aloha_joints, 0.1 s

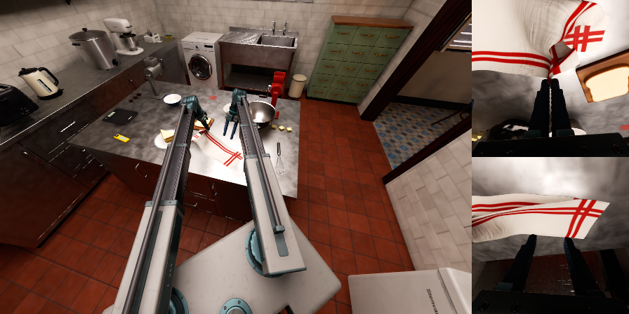R joints 23 151 159 20 -110 -134, 663 -343 120, -19 42 -89, -91 -42 0, 44. L joints -27 203 206 12 -76 -40, 803 -265 105, 13 -29 -95, 91 42 -1, 3. Torso joints 743. Camera 29 -39 788, 54 -31 -78, -49 -87 0
[-0.469, 0.203, 0.206, 0.207, -1.324, -0.697, 0.03, 0.393, 0.151, 0.159, 0.341, -1.912, -2.339, 0.54, 0.743]

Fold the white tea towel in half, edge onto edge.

[-0.470, 0.201, 0.204, 0.208, -1.316, -0.698, 0.07, 0.400, 0.145, 0.153, 0.337, -1.884, -2.269, 0.58, 0.743]
